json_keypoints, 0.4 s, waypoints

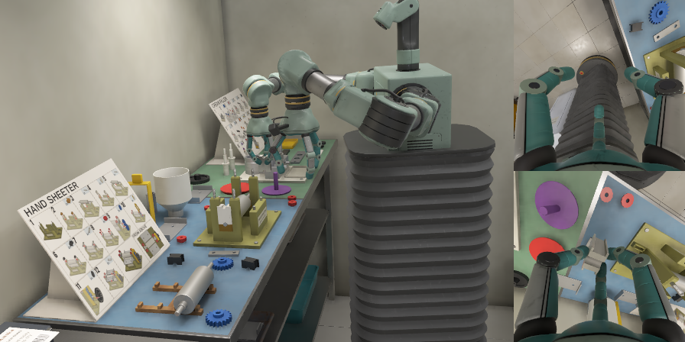R 470 -161 152, -1 -1 -100, 29 96 -1, 21, tips 0 -26 147, 15 8 146, -10 9 146. L 349 360 269, -1 0 -100, 98 -18 -1, 82, tips 0 49 147, 42 -24 147, -42 -25 147. Base. Camera 360 1733 669, 7 -96 -28, -100 -5 -7
{"right": {"points": [472.1, -160.4, 272.0, 464.5, -181.1, 152.3, 476.3, -141.5, 151.8], "thumb": [0.0, -25.5, 146.6], "index": [14.5, 7.7, 146.4], "middle": [-10.4, 9.4, 145.7]}, "left": {"points": [349.7, 360.5, 388.6, 398.7, 351.2, 268.2, 298.7, 369.1, 269.0], "thumb": [0.0, 49.2, 146.7], "index": [42.3, -24.3, 146.7], "middle": [-41.8, -24.6, 146.8]}, "base": [0.0, 0.0, 0.000]}

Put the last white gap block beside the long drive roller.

{"right": {"points": [471.7, -162.0, 272.6, 466.1, -175.8, 152.8, 473.9, -149.9, 152.5], "thumb": [0.0, -8.5, 139.8], "index": [11.9, -2.0, 143.3], "middle": [-8.4, -2.3, 142.4]}, "left": {"points": [348.8, 359.8, 389.8, 399.5, 350.8, 269.9, 298.5, 368.7, 269.7], "thumb": [0.0, 50.4, 146.4], "index": [41.4, -24.5, 146.8], "middle": [-42.0, -25.0, 146.9]}, "base": [40.8, 72.6, -0.155]}
